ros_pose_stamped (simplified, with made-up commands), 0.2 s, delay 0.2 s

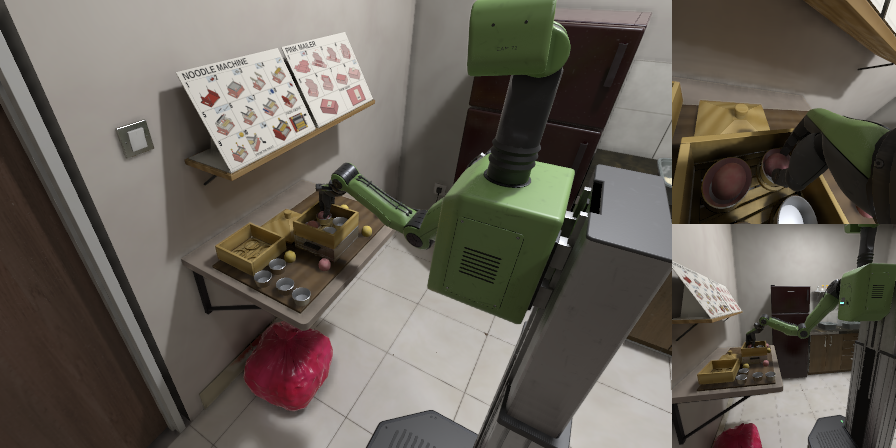R 633 -335 109, 11 9 -99, 76 -65 3, 12, tips 15 27 124, 15 64 125, 6 44 67, -10 41 60. Base. Camera -4 578 828, 44 -69 -57, -84 -54 -1
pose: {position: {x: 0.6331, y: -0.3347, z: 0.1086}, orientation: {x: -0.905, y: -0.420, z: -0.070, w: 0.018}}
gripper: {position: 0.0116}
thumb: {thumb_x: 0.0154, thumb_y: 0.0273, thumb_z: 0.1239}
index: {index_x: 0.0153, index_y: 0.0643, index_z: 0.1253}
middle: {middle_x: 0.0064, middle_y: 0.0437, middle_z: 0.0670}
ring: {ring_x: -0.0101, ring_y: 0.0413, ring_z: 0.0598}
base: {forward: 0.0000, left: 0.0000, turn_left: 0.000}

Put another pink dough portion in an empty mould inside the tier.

pose: {position: {x: 0.6329, y: -0.3349, z: 0.1095}, orientation: {x: -0.905, y: -0.419, z: -0.069, w: 0.017}}
gripper: {position: 0.0121}
thumb: {thumb_x: 0.0154, thumb_y: 0.0258, thumb_z: 0.1240}
index: {index_x: 0.0153, index_y: 0.0645, index_z: 0.1254}
middle: {middle_x: 0.0063, middle_y: 0.0437, middle_z: 0.0678}
ring: {ring_x: -0.0101, ring_y: 0.0413, ring_z: 0.0597}
